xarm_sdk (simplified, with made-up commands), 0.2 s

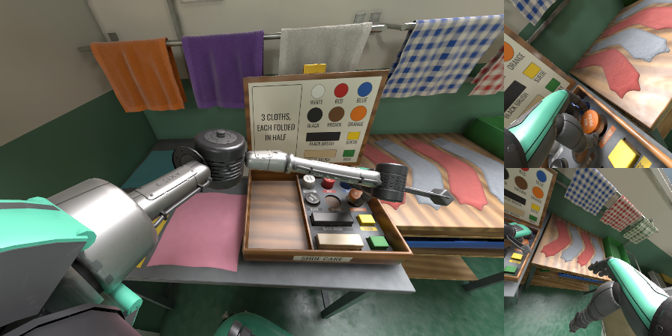R 405 -378 339, 0 0 -100, 100 0 0, 96, tips 15 -12 123, 21 106 124, 4 106 125, -13 107 122, -28 104 102. L 570 -95 52, 10 4 -99, -99 -4 -10, 26, tips 15 -19 124, 15 -75 125, 6 -45 62, -10 -43 56, -22 -42 51. Base. Head 26 35. Camera 139 38 491, 65 36 -67, 43 -90 -6
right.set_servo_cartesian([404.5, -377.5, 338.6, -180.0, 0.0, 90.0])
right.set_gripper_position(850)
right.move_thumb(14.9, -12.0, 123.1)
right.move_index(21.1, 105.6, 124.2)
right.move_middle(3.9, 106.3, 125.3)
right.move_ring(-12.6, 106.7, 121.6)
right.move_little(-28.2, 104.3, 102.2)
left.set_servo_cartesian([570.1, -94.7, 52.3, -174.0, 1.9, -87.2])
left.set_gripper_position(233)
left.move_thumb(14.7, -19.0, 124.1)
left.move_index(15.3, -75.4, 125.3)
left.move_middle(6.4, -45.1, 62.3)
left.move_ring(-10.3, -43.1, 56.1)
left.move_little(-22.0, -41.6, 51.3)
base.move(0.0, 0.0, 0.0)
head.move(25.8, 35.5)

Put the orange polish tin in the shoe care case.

right.set_servo_cartesian([404.1, -377.3, 339.0, -180.0, 0.0, 90.0])
left.set_servo_cartesian([570.3, -94.0, 52.3, -173.9, 1.8, -87.2])
left.set_gripper_position(100)
left.move_thumb(16.1, -39.3, 119.2)
left.move_index(17.6, -54.8, 120.5)
left.move_middle(6.4, -44.3, 62.8)
left.move_ring(-10.7, -42.6, 55.5)
left.move_little(-21.3, -40.7, 52.0)
base.move(-0.1, 0.0, 0.0)
